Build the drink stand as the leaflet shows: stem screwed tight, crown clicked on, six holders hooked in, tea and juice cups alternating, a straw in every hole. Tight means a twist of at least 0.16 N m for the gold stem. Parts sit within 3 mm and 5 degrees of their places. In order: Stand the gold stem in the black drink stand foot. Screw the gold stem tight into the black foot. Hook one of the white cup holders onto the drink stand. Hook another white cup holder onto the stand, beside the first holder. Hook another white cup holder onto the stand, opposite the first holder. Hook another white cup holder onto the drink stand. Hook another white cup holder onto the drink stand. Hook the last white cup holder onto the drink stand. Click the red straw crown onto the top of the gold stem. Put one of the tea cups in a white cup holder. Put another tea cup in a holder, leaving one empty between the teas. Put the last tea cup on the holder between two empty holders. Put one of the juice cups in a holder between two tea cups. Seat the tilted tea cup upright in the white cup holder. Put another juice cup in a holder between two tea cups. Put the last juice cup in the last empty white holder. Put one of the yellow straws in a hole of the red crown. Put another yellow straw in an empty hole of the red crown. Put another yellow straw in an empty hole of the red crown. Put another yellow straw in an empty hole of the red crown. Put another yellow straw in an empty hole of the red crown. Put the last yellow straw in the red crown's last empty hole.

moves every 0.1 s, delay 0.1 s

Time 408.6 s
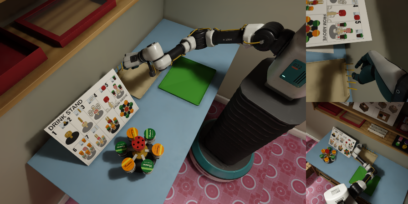C558 R465687428482588544403490479007t515531624i515562625m507544574r490541566l479539560e564657457

R481519548500503500500
R482519547500503501500
R483518545500503501500
R484517542501503501500
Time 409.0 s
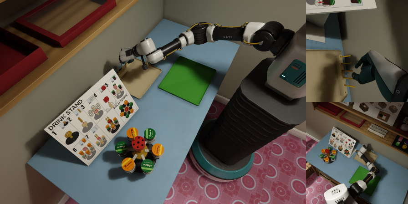C558 R457696448484588544402491483007t515531624i515562625m507544574r490541566l479539560e564653459

R487514535501503500500
R491511527
R494506517
R497504510501501501500
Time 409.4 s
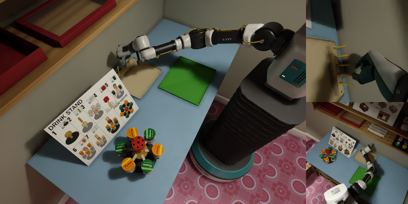C558 R451702463486588545401491487007t515531624i515563625m507544574r490541566l479539560e562658453

R500501504
hold
hold
hold
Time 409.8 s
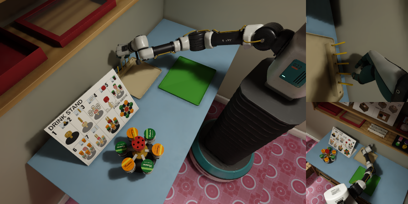C558 R449704466486588546401490488007t515531624i515562625m507544574r490541566l479539560e561659451

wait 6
R502497499
hold
hold
R506503502
R510508504499500500500
R510511504
